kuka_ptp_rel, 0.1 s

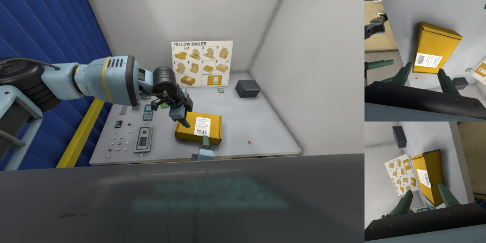R joints 27 23 -80 136 -44 -112 -16, 307 -105 973, 88 -20 -44, -43 10 -90, 66. L joints 99 19 -99 103 -96 59 163, 413 -47 1033, 13 -38 -92, 96 -18 21, 66. Torso joints 519. Base. Camera 83 -4 1436, 61 -3 -79, -5 -100 0

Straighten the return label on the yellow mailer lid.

END
